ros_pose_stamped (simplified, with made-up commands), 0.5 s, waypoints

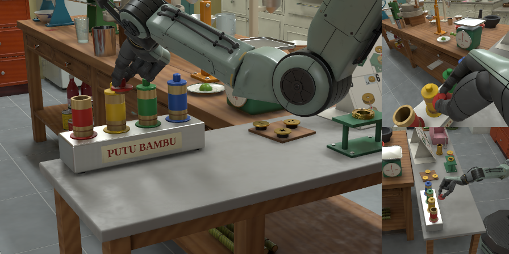R 772 -61 207, 64 7 -77, 11 -99 1, 4, tips 20 38 148, 22 69 151, 8 54 76, -13 51 67. Camera -219 866 520, 62 -72 -30, -76 -65 -2
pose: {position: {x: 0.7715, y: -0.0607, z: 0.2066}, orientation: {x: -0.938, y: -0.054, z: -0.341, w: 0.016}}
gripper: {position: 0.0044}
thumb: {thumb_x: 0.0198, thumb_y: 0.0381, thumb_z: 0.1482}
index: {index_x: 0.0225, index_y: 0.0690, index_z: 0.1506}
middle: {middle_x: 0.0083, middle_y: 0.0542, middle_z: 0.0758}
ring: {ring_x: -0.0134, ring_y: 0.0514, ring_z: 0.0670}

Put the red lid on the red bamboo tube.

pose: {position: {x: 0.8520, y: -0.0142, z: 0.2081}, orientation: {x: -0.937, y: -0.075, z: -0.340, w: 0.028}}
gripper: {position: 0.0000}
thumb: {thumb_x: 0.0223, thumb_y: 0.0531, thumb_z: 0.1435}
index: {index_x: 0.0245, index_y: 0.0533, index_z: 0.1452}
middle: {middle_x: 0.0083, middle_y: 0.0542, middle_z: 0.0756}
ring: {ring_x: -0.0133, ring_y: 0.0505, ring_z: 0.0676}
